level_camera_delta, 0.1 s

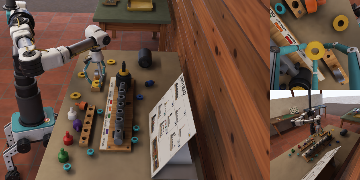R -188 931 1427, 0 100 0, -44 0 90, 52, tips 0 -33 198, 28 17 199, -27 16 199. Base. Camera 1024, 1 56 83, 100 -2 0

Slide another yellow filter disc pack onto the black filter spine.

R514434510500499500486t500515496i480487494m520488494 B500500500
